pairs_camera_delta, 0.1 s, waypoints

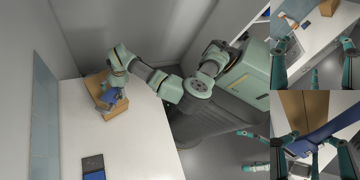R -88 2 757, -14 52 84, 99 7 13, 65, tips 0 -57 146, 22 15 145, -32 19 145. L 397 238 566, -82 20 53, 5 -91 42, 142, tips 0 82 147, 71 -41 147, -71 -41 147. Camera 909, 10 -41 -91

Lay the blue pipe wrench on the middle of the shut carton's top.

R: position x=-39 y=-2 z=+14 rotation rx=-0.4 ry=+1.8 rz=+5.1 grip=-14 thumb thumb_x=+0 thumb_y=+42 thumb_z=-10 index index_x=-18 index_y=-29 index_z=-17 middle middle_x=+16 middle_y=-29 middle_z=-11 | L: position x=+0 y=+1 z=+0 rotation rx=+0.0 ry=-0.1 rz=+0.0
